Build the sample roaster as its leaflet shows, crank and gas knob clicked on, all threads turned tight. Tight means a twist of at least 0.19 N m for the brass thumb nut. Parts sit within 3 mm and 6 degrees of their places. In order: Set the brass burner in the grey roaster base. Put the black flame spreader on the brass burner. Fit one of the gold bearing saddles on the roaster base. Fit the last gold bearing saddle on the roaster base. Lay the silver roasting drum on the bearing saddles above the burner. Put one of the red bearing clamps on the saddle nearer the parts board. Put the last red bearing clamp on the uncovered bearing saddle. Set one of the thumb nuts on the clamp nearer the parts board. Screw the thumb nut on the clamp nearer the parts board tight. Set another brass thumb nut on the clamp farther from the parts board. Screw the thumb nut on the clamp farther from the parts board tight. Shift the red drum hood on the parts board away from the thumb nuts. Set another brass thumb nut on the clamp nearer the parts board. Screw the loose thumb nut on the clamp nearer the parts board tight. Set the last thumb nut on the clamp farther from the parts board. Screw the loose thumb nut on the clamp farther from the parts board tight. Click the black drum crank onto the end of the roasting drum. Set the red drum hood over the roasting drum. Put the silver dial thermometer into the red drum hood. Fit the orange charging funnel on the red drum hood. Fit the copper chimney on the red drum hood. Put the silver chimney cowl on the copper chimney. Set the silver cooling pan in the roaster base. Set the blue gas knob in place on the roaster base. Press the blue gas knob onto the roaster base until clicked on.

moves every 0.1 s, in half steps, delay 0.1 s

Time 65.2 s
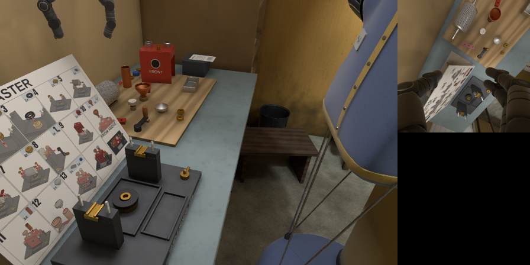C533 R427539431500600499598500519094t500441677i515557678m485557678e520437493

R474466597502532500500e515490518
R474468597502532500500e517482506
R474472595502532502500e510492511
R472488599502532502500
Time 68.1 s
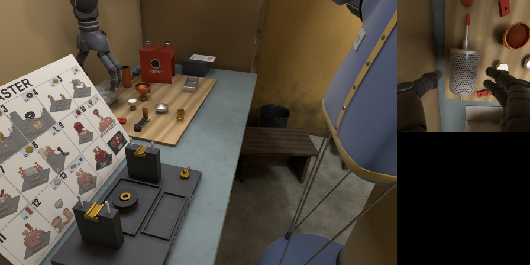C533 R415596473500600500596500473094t500441677i515558678m485557678e510474519

R502508498500502500500
R500520498
R500530498
R502532498500502500500
R502528498
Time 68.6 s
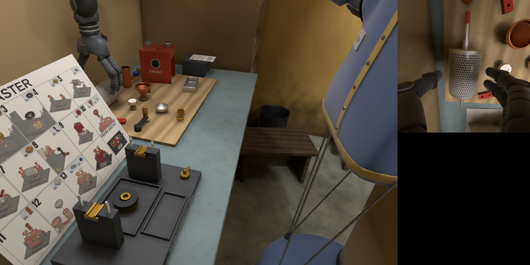C533 R415601473500600500596500472094t500441677i515558678m485557678e508479520

R502522500
R502516500
R502512498
R502508498
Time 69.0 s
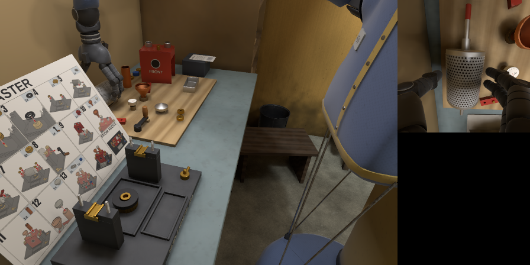C533 R415607474500600500596500471094t500441677i515558678m485557678e507481520

R502506498
hold
hold
hold
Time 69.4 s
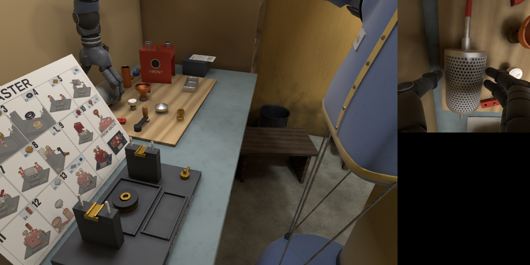C533 R415608473500600500596500471094t500441677i515558678m485557678e507482520

hold
Rt500505500i500496500m500496500
Rt500506500m500495500
Ri500495500m500495500
Rt500504500i500495500m500495500
Rt500504500i500495500m500495500
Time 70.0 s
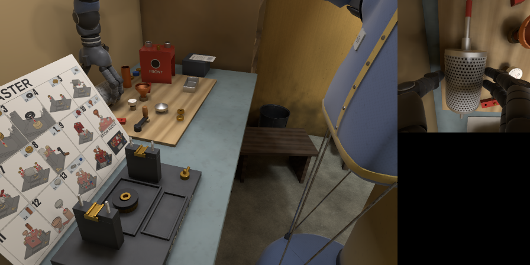C533 R415608473500600500596500471084t500446677i515553678m485553678e507482520

Rt500504500i500495500m500495500
Rt500505500i500495500m500495500
Rt500500499i500500499m500501500
Rt500510499i500492499m500492499
